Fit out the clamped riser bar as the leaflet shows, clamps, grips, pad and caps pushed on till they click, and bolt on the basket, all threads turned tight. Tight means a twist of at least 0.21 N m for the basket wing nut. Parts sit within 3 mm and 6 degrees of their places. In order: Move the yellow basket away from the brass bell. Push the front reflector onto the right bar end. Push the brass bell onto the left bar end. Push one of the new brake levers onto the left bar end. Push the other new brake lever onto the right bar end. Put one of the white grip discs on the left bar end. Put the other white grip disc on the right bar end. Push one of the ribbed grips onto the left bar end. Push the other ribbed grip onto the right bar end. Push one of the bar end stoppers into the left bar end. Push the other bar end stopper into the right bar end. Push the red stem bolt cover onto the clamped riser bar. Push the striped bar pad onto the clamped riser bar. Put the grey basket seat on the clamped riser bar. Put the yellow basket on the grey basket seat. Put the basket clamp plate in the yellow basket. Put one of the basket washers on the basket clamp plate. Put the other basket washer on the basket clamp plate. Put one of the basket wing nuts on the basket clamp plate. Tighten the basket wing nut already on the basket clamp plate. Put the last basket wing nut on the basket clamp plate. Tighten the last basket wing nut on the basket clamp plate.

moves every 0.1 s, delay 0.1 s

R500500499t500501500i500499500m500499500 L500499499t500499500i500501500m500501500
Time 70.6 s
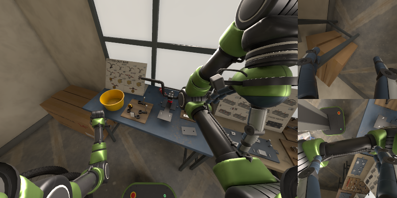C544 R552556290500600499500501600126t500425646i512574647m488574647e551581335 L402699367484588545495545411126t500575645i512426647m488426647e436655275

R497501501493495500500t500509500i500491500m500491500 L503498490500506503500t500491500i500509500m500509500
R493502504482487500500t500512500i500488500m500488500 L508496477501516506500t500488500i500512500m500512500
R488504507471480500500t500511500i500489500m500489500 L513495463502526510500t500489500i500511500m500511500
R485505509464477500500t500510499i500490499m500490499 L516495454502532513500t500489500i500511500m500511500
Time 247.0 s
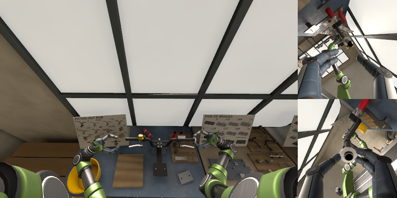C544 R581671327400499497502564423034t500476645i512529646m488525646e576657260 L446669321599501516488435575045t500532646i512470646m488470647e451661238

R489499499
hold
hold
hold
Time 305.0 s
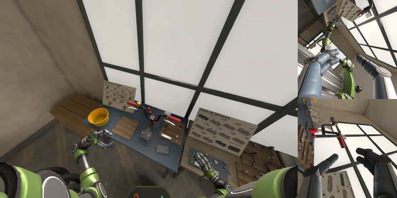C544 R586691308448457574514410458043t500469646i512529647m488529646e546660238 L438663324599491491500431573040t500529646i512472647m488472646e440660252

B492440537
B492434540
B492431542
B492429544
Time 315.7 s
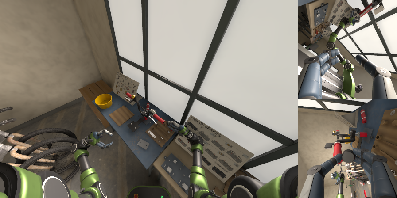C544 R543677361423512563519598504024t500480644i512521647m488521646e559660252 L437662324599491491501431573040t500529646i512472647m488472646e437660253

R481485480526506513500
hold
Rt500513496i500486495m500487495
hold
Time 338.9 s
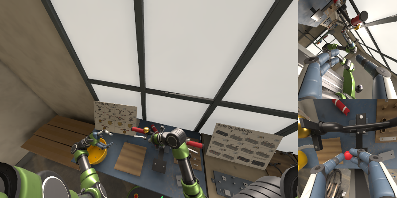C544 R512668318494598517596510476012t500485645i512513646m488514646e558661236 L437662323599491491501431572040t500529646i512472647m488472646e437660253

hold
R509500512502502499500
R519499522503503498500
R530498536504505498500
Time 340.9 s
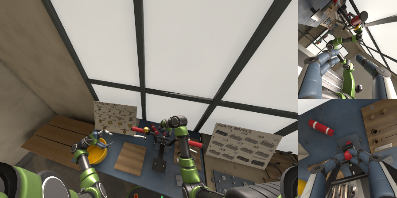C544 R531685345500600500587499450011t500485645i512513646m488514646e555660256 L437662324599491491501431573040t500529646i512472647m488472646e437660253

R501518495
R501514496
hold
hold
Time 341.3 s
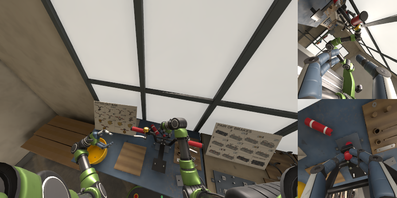C544 R532690344500600499587500450011t500485645i512513646m488514646e555660253 L437662324599491491501431573040t500529646i512472647m488472646e437660253

R500501499
hold
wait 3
R501502499
R501504499
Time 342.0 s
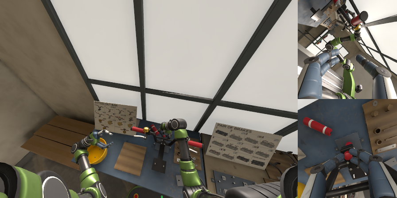C544 R531691343500600500587500450011t500485645i512513646m488514646e555660253 L437662324599491491501431573040t500529646i512472647m488472646e437660253

R501505499
R501505499
hold
hold
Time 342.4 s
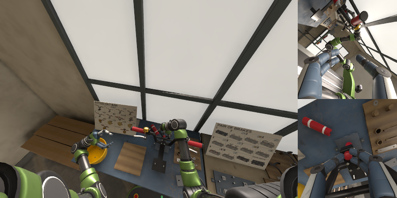C544 R532692343500600499587500450011t500485645i512513646m488514646e555660252 L437662324599491491501431573040t500529646i512472647m488472646e437660253

hold
hold
Rt500504499i500496499m500496499
Rt500501500i500499500m500499500
Rt500499500i500502500m500502500
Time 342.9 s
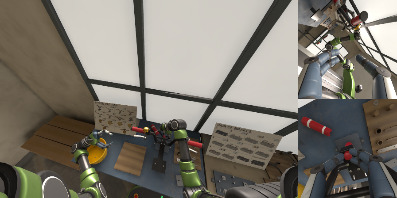C544 R532693343500600500587500450012t500484645i512513646m488514646e555660252 L437662324599491491501431573040t500529646i512472647m488472646e437660253

Rt500497500i500503500m500503500
Rt500496500i500504500m500504500
Rt500492500i500509500m500509500
Rt500493500i500509500
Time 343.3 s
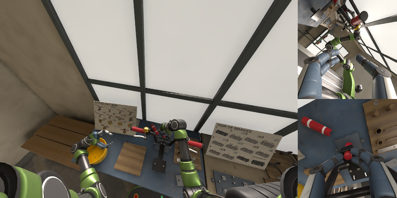C544 R532693343500600500587500450019t500481646i512517646m488517647e555660252 L437662324599491491501431573040t500529646i512472647m488472646e437660253

hold
Rm500503500
Rt500499500
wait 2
R500498499
R500494499
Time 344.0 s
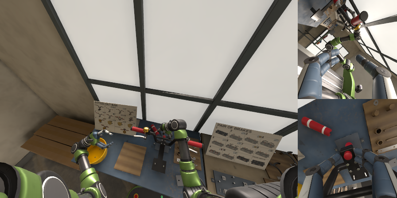C544 R532693343500600500587500450033t500474646i512525646m488525647e555660252 L437662324599491491501431573040t500529646i512472647m488472646e437660253

R501490499
R501488499
R501489499
hold
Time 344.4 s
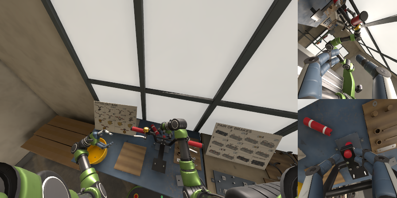C544 R532690343500600500587500450033t500474646i512525646m488525647e555660253 L437662324599491491501431573040t500529646i512472647m488472646e437660253

hold
hold
hold
Rt500504500i500496500m500496500
Rt500505500m500495500
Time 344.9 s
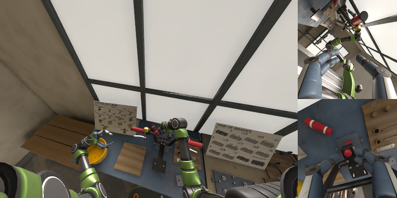C544 R532689343500600500587500450033t500474646i512525646m488525647e555660253 L437662324599491491501431573040t500529646i512472647m488472646e437660253

Rt500505500i500495500m500495500
Rt500505500i500495500m500495500
Rt500505500i500496500m500495500
Rt500505500i500495500m500495500
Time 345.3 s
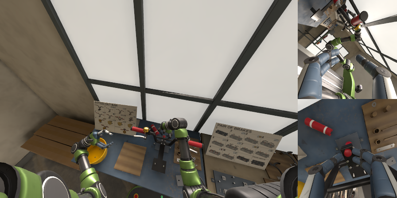C544 R532689343500600500587500450021t500480646i512519646m488519647e555660253 L437662324599491491501431573040t500529646i512472647m488472646e437660253

Rt500505500i500495500m500495500
Rt500505500m500495500
Rt500505500i500495500m500495500
Ri500495500m500496500
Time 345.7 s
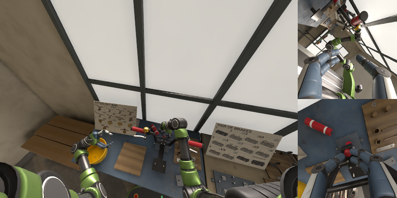C544 R532689343500600500587500450010t500486646i512514646m488513647e555660253 L437662324599491491501431573040t500529646i512472647m488472646e437660253

Rt500503499i500498499m500498499
Rt500511495i500493497m500492497
Rt500501500i500499500m500499500
Rt500498501
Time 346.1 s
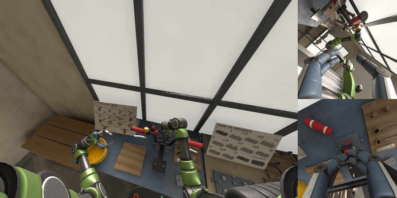C544 R532689343500600500587500450000t500494643i512509645m488508645e555660253 L437662324599491491501431573040t500529646i512472647m488472646e437660253

hold
hold
R501500499
R501505499
R501510499
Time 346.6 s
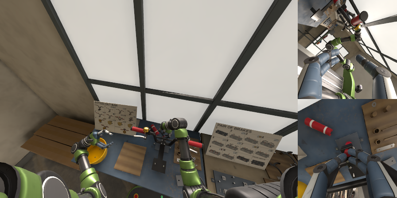C544 R532689343500600500587500450003t500490645i512510646m488509646e555660253 L437662324599491491501431573040t500529646i512472647m488472646e437660253

R500514499
R500515499
R500515500
R500514500m500501501
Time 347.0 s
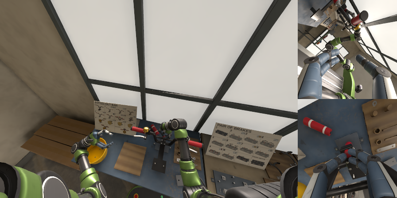C544 R532691344500600500586500450003t500490645i512510646m488510645e555660253 L437662324599491491501431573040t500529646i512472647m488472646e437660254

Rt500505498i500496498m500498500
Ri500496499m500498501
hold
hold
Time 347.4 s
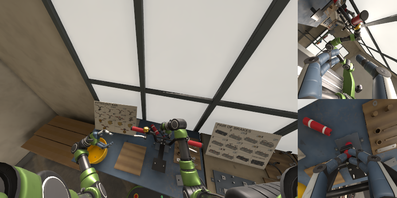C543 R532691344500600500586500450003t500491644i512510646m488510644e555660254 L437662324599491491501431572040t500529646i512472647m488472646e437660254

R501502500t500502500i500498500m500499501 L506505498498501498500t500508500i500491500m500491500
R500492500t500499500i500500499m500499500 L512510496496503497500t500517500i500483500m500483500
R500479502501497499500t500498500i500502500m500502500 L518515494494504495500t500524500i500476500m500476500
R500469505502492497500t500497500i500503500m500503500 L519515492494504495500t500519500i500481500m500481500
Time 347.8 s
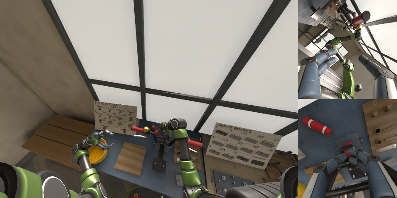C544 R532691344500600499587500450003t500490645i512510646m488510644e555660253 L439664323599489489500433574060t500539646i512462647m488462647e438660253

R498475512505482492500t500493500i500507500m500507501 L514511492
R496491518507471487500t500484501i500515500m500517502
R494507525509462483500t500478501i500521500m500523502
R493515528509458481500m500518502
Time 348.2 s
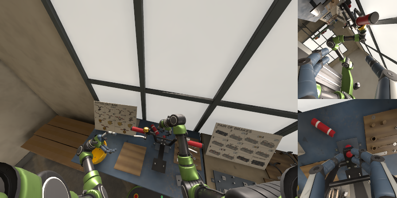C544 R531685348508600505594494467024t500479645i512520646m488521645e554660259 L443667321598485487500436577090t500554646i512447647m488447647e440660251

R493518529509456481500t500489500i500511500m500510501
R493519528508455482500
R493519526507454483500
R493518525507454484500 L501499498
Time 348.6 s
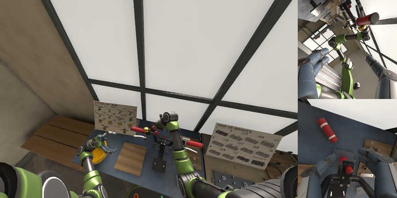C544 R529690357521595521596476511052t500465645i512534647m488534647e552658265 L443668321598485487500436577090t500554646i512447647m488447647e440660250

R493518522506453484500
R493517520506453485500
R493517518505453485500
R493516517505453486500
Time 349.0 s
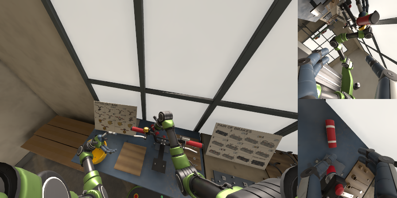C544 R527696364522590538575459552053t500465645i512534647m488534647e549656270 L443667321598485487500436577090t500554646i512447647m488447647e440660250

R494515515504452487500
R494515513503452488500
R494514512502452489500
R494513512501451489500
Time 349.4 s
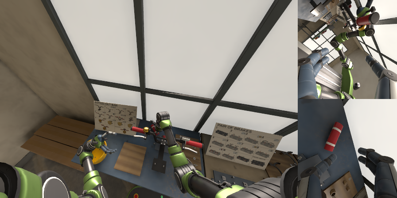C544 R525700370512585551536448578053t500465645i512534647m488534647e548656272 L443667321598485487500436577090t500554646i512447647m488447647e440660250

R495513511500451490500
R496513511499451491500
R496512510498451492500
R496511509498451492500
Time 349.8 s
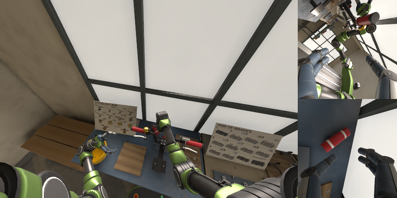C544 R523705374493585553488447584053t500465645i512534647m488534647e547654275 L443667321598485487500436577090t500554646i512447647m488447647e440660250

R497510508497451492500
R497509507497451492500
R498508507497451493500
R497508506497451493500
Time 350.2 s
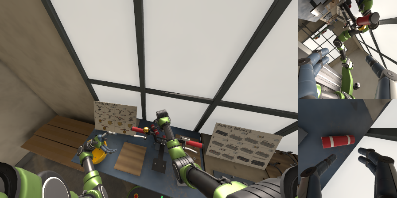C544 R521708376475587542444452567053t500465645i512534647m488534647e547652280 L443667321598485487500436577090t500554646i512447647m488447647e440660250

R498507506497451493500
R498506505497451492500
R498505504496452491500
R498505504496452491500
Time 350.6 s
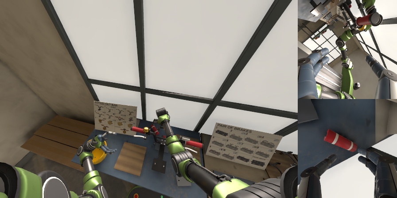C544 R520711378464591523414459531053t500465645i512534647m488534647e546649286 L443667321598485487500436577090t500554646i512447647m488447647e440660250

R498504503496452491500
R498504503496451490500
R499503503496451490500
R499503502496454490500
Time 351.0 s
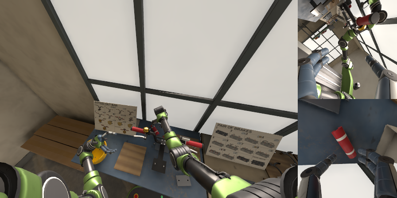C544 R520712379467594501406468486053t500465645i512534647m488534647e543646292 L443667321598485487500436577090t500554646i512447647m488447647e440660250

R500502502497466492500
R500501500
hold
hold
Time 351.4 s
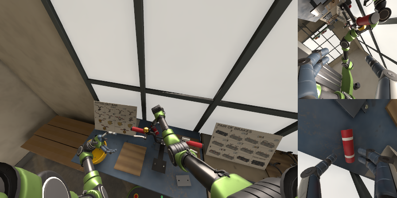C544 R520713379477596488415474455053t500465645i512534647m488534647e541643295 L443668321598485487500436577090t500554646i512447647m488447647e440660250

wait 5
L502499499
hold
hold
hold
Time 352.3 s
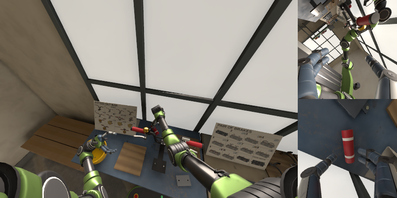C544 R519713379477597488415474454053t500465645i512534647m488534647e541643295 L443667321598485487500436577090t500554646i512447647m488447647e440660250

hold
R497508496
R494517492
R492525490
R492527490501499500500
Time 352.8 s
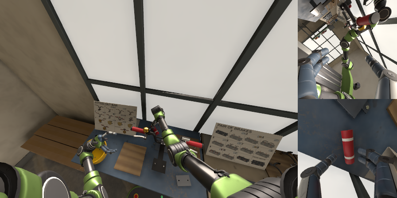C544 R519715378477597487415474454053t500465645i512534647m488534647e541643295 L443667321598485487500436577090t500554646i512447647m488447647e440660250

R493525492
R495521494
R497514496
hold
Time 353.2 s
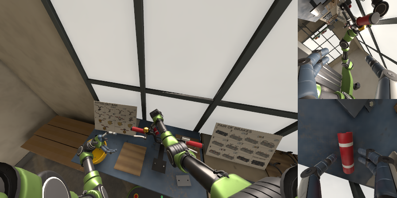C544 R516723376478597488415474453053t500465645i512534647m488534647e539643295 L443667321598485487500436577090t500554646i512447647m488447647e440660250

hold
hold
hold
Rt500505500i500495500m500495500
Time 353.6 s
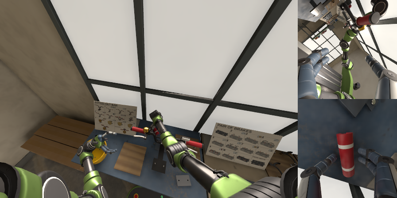C544 R516725376478597488415475453052t500465645i512534647m488534647e539643295 L443667321598485487500436577090t500554646i512447647m488447647e440660250

hold
Ri500495500m500495500
Rt500505500i500495500m500495500
Rt500505500i500495500m500495500
Ri500495500m500495500
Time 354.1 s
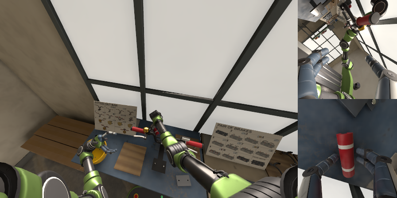C544 R516725376478597488415475453042t500470645i512529647m488529647e539643295 L443667321598485487500436577090t500554646i512447647m488447647e440660250

Rt500504500i500495500m500495500
Rt500504500i500495500m500495500
Rt500504500i500495500m500495500
Rt500501500i500499500m500499500
Rt500506498i500495498m500495498
Rt500513496i500491497m500491497
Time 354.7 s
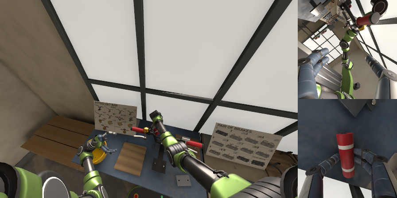C544 R516725376478597488415475453032t500475646i512523647m488523647e539643295 L443667321598485487500436577090t500554646i512447647m488447647e440660250

Rt500516494i500488496m500488496
hold
Rt500515495i500487496m500487496
hold
